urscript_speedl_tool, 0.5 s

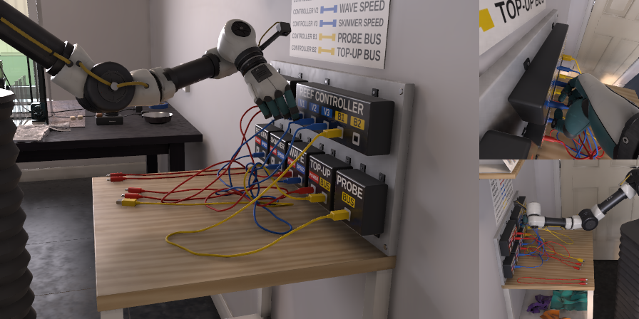R 117 185 1007, 47 88 8, 18 0 -98, 7, tips 15 30 107, 18 61 108, 7 45 63, -11 43 56, -22 42 51. Base. Camera 373, 0 26 97, 100 -1 0

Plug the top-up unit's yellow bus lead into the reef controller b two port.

speedl(in_tool([-0.005, 0.003, -0.040, 0.00, 0.00, -0.01]), a=5)
rq_move(218)
set_thumb([0.003, -0.001, -0.002])
set_index([0.000, 0.004, -0.002])
set_middle([-0.002, -0.002, 0.016])
set_ring([0.001, -0.004, 0.012])
set_little([0.001, -0.003, 0.008])
set_base([0.000, 0.000, 0.000])
